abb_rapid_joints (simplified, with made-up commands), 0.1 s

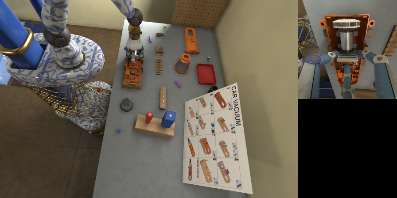R joints -32 19 -22 124 1 40 40, 415 51 856, -1 -11 -99, 86 -51 5, 42, tips 0 -32 146, 29 17 146, -18 10 143. Torso joints 470. Base. Camera 471 -567 1582, 6 44 -90, 100 5 8
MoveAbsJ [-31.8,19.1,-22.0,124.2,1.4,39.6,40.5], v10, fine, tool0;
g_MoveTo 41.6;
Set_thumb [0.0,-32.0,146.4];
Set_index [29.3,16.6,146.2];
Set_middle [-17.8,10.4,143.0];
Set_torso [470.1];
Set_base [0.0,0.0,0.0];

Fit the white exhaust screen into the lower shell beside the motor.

MoveAbsJ [-31.8,19.7,-21.8,124.2,1.5,39.2,40.5], v30, fine, tool0;
g_MoveTo 26.4;
Set_thumb [0.0,-23.8,143.8];
Set_index [20.1,5.4,142.5];
Set_middle [-17.8,10.5,143.1];
